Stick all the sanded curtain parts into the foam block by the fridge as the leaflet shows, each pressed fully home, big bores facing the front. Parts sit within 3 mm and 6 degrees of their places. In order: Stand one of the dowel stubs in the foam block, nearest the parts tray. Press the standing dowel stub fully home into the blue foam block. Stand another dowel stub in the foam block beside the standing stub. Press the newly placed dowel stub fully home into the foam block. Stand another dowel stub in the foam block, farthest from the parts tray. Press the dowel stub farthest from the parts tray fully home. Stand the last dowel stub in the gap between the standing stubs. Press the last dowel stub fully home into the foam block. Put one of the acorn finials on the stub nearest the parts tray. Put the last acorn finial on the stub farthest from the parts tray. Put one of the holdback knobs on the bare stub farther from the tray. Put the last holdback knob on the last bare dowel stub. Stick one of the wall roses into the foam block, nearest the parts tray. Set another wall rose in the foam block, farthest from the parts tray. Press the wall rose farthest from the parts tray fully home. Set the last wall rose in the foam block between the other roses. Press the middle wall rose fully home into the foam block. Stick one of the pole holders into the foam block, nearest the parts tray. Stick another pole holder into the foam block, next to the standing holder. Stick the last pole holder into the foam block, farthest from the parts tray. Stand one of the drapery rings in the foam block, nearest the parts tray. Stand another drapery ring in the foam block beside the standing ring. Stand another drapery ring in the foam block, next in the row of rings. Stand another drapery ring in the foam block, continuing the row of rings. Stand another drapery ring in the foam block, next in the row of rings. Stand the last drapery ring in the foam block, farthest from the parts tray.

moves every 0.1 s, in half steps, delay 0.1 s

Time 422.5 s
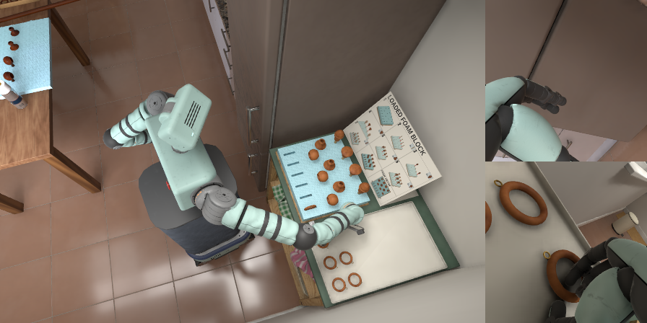C566 R583848313501600499417500445011t514523591i515556591m505537562e546768299 L415883465503594533408516464081t513510603i518411604m503410605e353792410

Rt501500500i499500501
Rt501502500i500498501
Rt501504500i500496501
Rt500504500i500495500
Rt500503500i500495500
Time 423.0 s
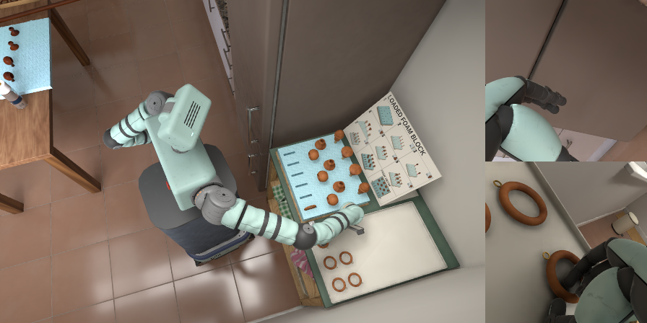C566 R583848313501600499417500445007t515525591i515553591m505536562e546768300 L415883465503594533408516464081t513510603i518411604m503410605e353792410

Rt500502500i501495500
Rt500502500i501496501
Rt500502500i501496501
Rt500499500i499500500
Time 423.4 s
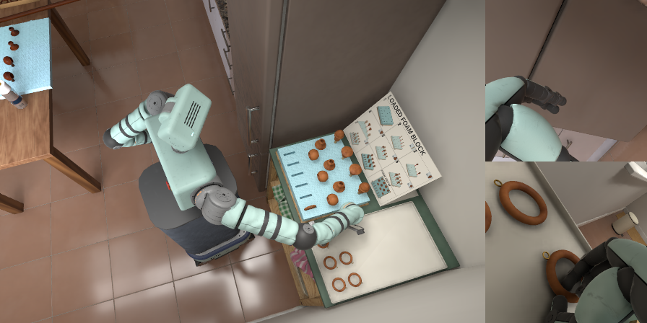C566 R583848313501600499417500445001t515528591i516547592m505537562e546769300 L415883465503594533408516464081t513510603i518411604m503410605e353792410

Rt500501498i500498498m500500499
Rm500500497
Rt500503499i500497499
R498492501m500500497
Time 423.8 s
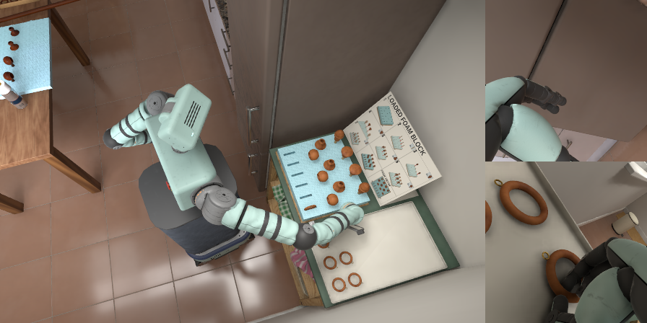C566 R583848313500600499417500445001t515528590i516547590m505537560e546769300 L415883465503594533408516464081t513510603i518411604m503410605e353792410

R498484501t500502500i500499500m500500497
R498478501
R498478501
R498486501i500498499
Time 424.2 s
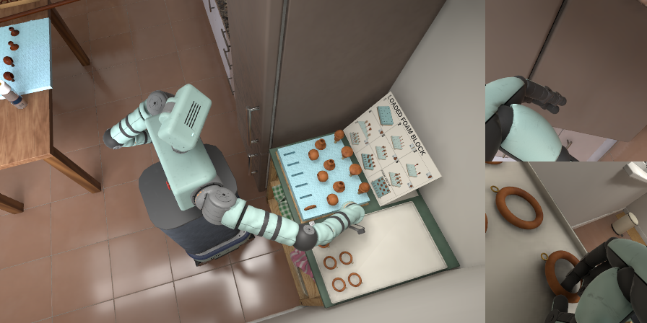C566 R583845313501600499417500445001t515528590i516547591m505537557e546767299 L415883465503594533408516464081t513510603i518411604m503410605e353792410

hold
hold
R499472502500502500500
R497446505500504500500
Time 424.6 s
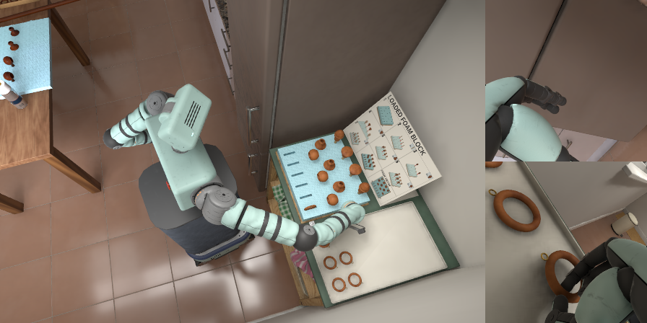C566 R583844313500600499417500445001t515528590i516547591m505537557e546766298 L415883465503594533408516464081t513510603i518411604m503410605e353792410

R491426513500512500500
R482414525500522500500
R473418540499536502500e495472483
R468434552499548502500
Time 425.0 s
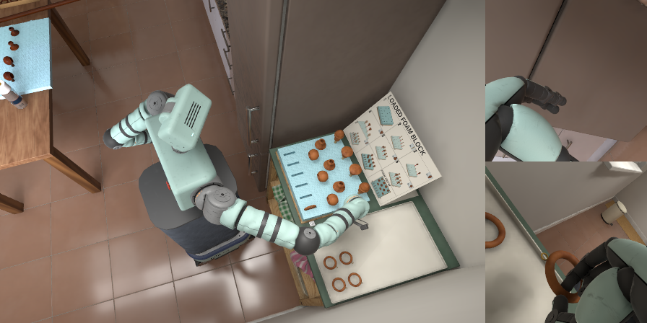C566 R580828317501600499410501456001t515528590i516547591m505537557e546757294 L415883465503594533408516464081t513510603i518411604m503410605e353792410

R466456559501554502500t501503499i501497499
R464476561501558504500
R462490561501558504500m500500499
R462496561501558502500i500497499
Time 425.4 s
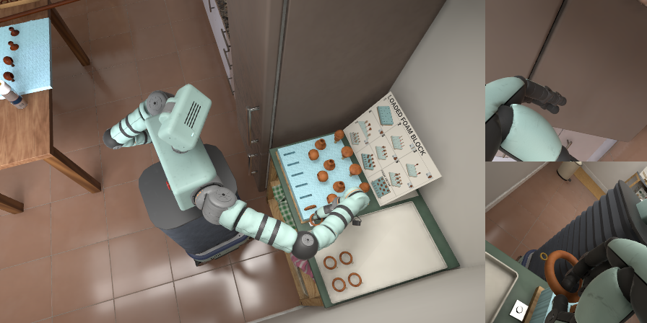C566 R573820330500600498400500496000t515528590i516546591m505537557e544757290 L415883465503594533408516464081t513510603i518411604m503410605e353792410

R464498559501558502500
R464500559501556504500
R462502561503556503500
R462508561502558501500
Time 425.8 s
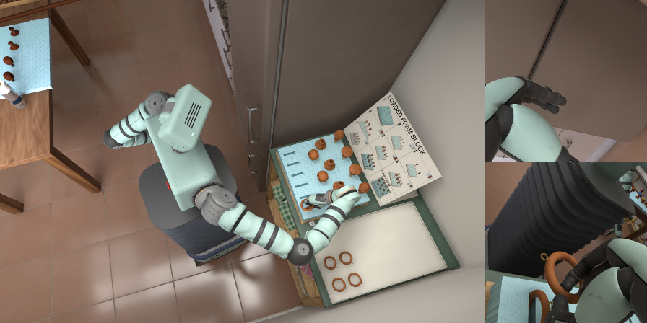C566 R565820343498600498408499538000t515528590i516546592m505537556e541765287 L415883465503594533408516464081t513510603i518411604m503410605e353792410

R464518559502556501500
R467528554502552501500
R477534537502536501500
R489534515502516501500
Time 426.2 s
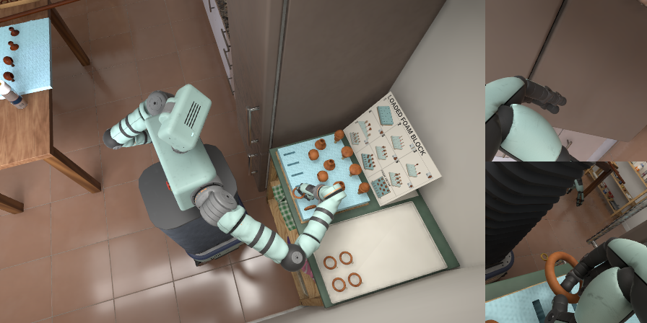C566 R558825355497600499429498571000t515528590i516546592m505537556e536776283 L415883465503594533408516464081t513510603i518411604m503410605e353792410

R497520505502506501500
Rt500502500
R498498501502500499500m500500501
R498498501
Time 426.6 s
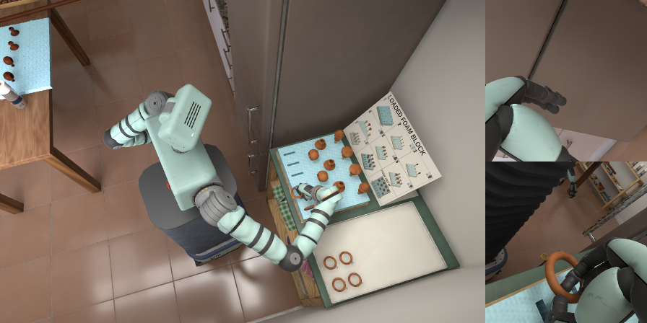C566 R557829356496600501433497574001t515528591i516546592m505537556e535780283 L415883465503594533408516464081t513510603i518411604m503410605e353792410

R498500501
R501512502503498503500
R501526502505498505500
R501528502505498503500
